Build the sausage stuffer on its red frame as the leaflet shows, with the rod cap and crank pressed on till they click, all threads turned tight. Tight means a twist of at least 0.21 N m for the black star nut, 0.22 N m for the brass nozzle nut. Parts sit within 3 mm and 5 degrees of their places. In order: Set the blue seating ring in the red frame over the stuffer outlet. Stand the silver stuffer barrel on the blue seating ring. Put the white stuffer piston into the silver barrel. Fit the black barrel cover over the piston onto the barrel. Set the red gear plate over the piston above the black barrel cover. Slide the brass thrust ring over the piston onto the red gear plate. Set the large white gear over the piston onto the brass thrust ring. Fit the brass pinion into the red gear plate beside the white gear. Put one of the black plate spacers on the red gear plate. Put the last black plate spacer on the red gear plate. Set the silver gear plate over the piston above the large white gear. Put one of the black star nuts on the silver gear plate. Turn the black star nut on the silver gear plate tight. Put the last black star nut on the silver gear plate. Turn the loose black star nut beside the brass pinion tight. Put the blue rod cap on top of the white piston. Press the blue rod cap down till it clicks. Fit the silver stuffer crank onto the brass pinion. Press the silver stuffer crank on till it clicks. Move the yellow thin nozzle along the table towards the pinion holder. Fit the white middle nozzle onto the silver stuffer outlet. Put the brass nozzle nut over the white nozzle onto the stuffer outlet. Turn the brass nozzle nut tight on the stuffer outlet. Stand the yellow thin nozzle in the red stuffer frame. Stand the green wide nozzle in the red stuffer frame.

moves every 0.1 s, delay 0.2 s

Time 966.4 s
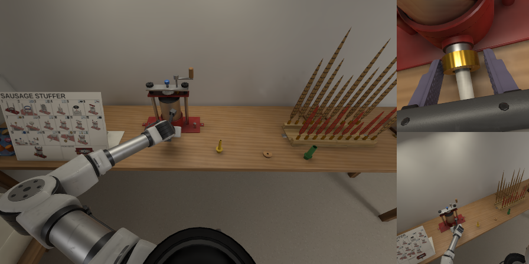C545 R467645398501571570600500498052e418585283

R499499500500500458500e502548475
R499499500500500463500
R500499500500500468460
R501499500500501480460
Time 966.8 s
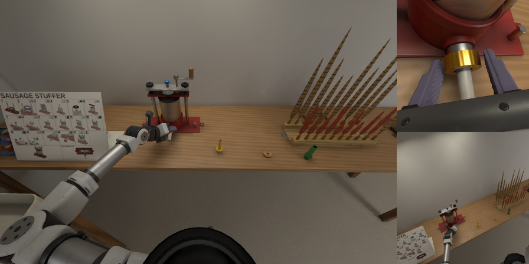C545 R466645398543557570581441499052e416599270

R500500500501501492460
R501500500501500499460
R501500500500500502490
R502500500500500511490
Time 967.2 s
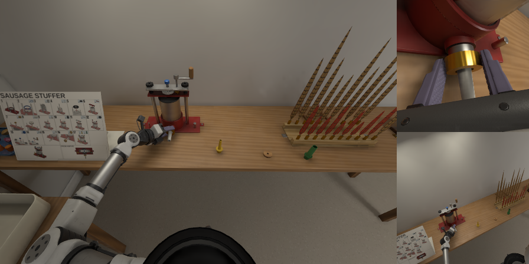C545 R466644398555545570564423499045e420614266

R502500500500500523490e487456510
R502501500500500533500
R503502500500501537500e493440523
R503503500500501541500
